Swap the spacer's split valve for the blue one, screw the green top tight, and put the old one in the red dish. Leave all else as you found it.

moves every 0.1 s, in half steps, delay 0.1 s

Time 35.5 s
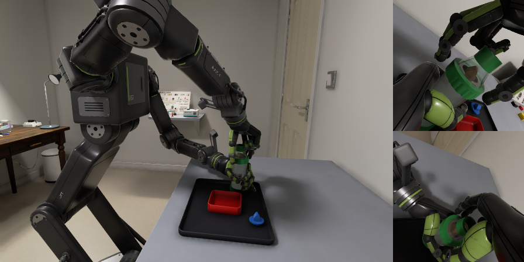C512 R535556417500600498574501568068t515505624i524588626m506589626r490541566l479539560e477470350 L536569405497515401400500503000t514469621i520453622m504454621r488452622l472415610e468564514

R501498502502546499500
R500498500502546499500
R500496500499552498500
R500498500499572498500
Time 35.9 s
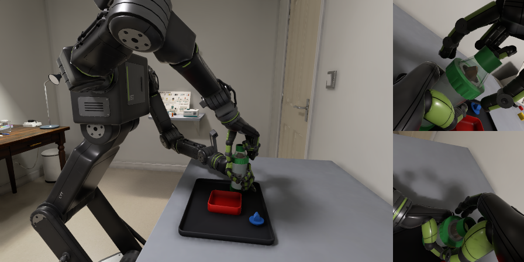C512 R535556417501600499593500537068t515505624i524588626m506589626r490541566l479539560e477474349 L536569405497515401400500503000t514469621i520453622m504454621r488452622l472415610e468564514

R499498503500592500500e540518538
R498496505502602499500
R498496505500606500500e556508574
R497500504500606500500
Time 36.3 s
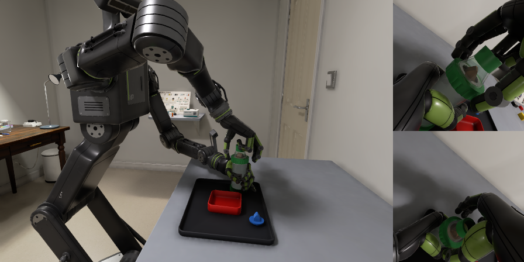C512 R536555417501600500597499475068t515505624i524588626m506589626r490541566l479539560e484477356 L536569405497515401400500503000t514469621i520453622m504454621r488452622l472415610e468564514

R496500502498604501500e549516581
R496500502499604503500
R495498503499598503500
R495498503498562501500
